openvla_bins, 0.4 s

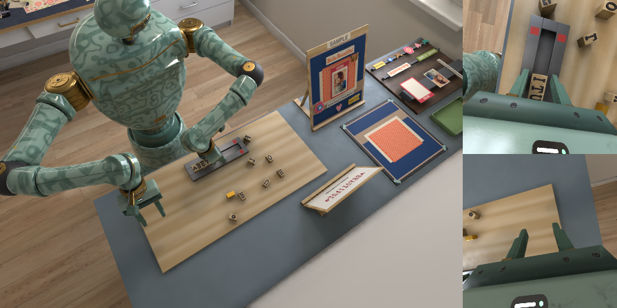R -242 196 771, 20 76 62, -86 43 -25, 50. L -47 2 986, 33 23 91, 52 76 -38, 44. Base. Camera 913, 3 -47 -88

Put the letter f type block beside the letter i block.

128 128 128 128 128 128 116 131 114 105 124 120 127 95 128 128 128
